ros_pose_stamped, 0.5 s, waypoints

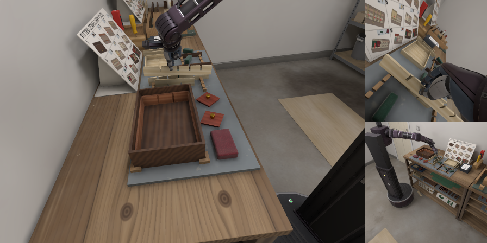R 396 -609 981, -1 -4 -100, -31 -95 4, 1, tips 12 33 105, 20 46 105, 5 47 105, -8 35 49, -18 34 45. Base. Camera 576 59 1319, -22 -70 -68, -93 36 -7
pose: {position: {x: 0.3962, y: -0.6094, z: 0.9806}, orientation: {x: 0.987, y: -0.158, z: -0.001, w: 0.020}}
gripper: {position: 0.0014}
thumb: {thumb_x: 0.0124, thumb_y: 0.0327, thumb_z: 0.1048}
index: {index_x: 0.0198, index_y: 0.0463, index_z: 0.1055}
middle: {middle_x: 0.0054, middle_y: 0.0471, middle_z: 0.1051}
ring: {ring_x: -0.0081, ring_y: 0.0347, ring_z: 0.0495}
little: {little_x: -0.0181, little_y: 0.0341, little_z: 0.0447}
base: {forward: 0.0000, left: 0.0000, turn_left: 0.000}

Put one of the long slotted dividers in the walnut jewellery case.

pose: {position: {x: 0.4199, y: -0.5287, z: 1.0171}, orientation: {x: 0.995, y: 0.098, z: -0.007, w: 0.015}}
gripper: {position: 0.0000}
thumb: {thumb_x: 0.0132, thumb_y: 0.0403, thumb_z: 0.1026}
index: {index_x: 0.0195, index_y: 0.0438, index_z: 0.1047}
middle: {middle_x: 0.0049, middle_y: 0.0439, middle_z: 0.1038}
ring: {ring_x: -0.0082, ring_y: 0.0348, ring_z: 0.0494}
little: {little_x: -0.0179, little_y: 0.0341, little_z: 0.0445}
